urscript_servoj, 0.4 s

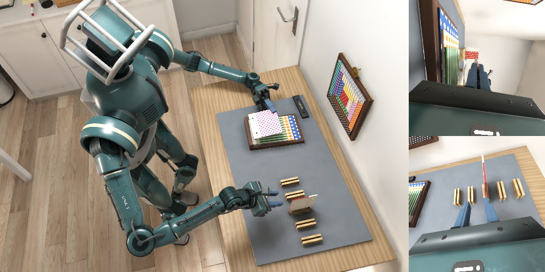R joints 41 50 -51 101 49 -42 17, 587 -200 124, 70 38 -60, 48 -88 -1, 30. L joints 14 37 -21 77 141 -50 -21, 535 209 98, 55 -83 4, -13 -3 99, 3. Torso joints 462. Base. Camera 561 -698 1237, -21 53 -82, 97 21 -11
servoj([0.7203, 0.8723, -0.8889, 1.7577, 0.8493, -0.7282, 0.2893]) # right
rq_move(186) # right
servoj([0.2390, 0.6497, -0.3610, 1.3464, 2.4612, -0.8665, -0.3733]) # left
rq_move(248) # left
set_torso([0.462])
set_base([0.000, 0.000, 0.0000])

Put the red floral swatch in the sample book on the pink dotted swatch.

servoj([0.6842, 0.8247, -0.8709, 1.6795, 0.7246, -0.6772, 0.3570]) # right
servoj([0.2401, 0.6515, -0.3622, 1.3479, 2.4604, -0.8667, -0.3724]) # left
rq_move(255) # left
